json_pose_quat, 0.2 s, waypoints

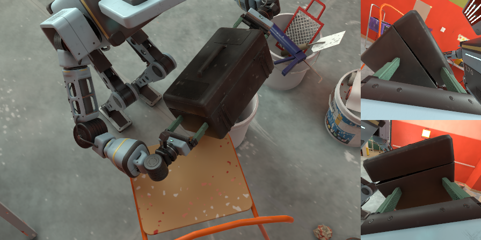R 592 -130 707, -17 99 -2, 88 16 45, 106. L 484 278 728, 18 -98 1, -96 -18 24, 105. Camera 1070 -650 1975, -35 34 -87, 71 71 -1
{"right": {"position": [0.592, -0.130, 0.707], "rotation": [0.416, -0.322, -0.637, -0.564], "gripper": 0.106}, "left": {"position": [0.484, 0.278, 0.728], "rotation": [0.516, 0.591, -0.382, 0.489], "gripper": 0.105}}

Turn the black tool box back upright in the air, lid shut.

{"right": {"position": [0.584, -0.112, 0.708], "rotation": [0.469, -0.386, -0.583, -0.539], "gripper": 0.105}, "left": {"position": [0.483, 0.258, 0.737], "rotation": [0.544, 0.602, -0.371, 0.452]}}
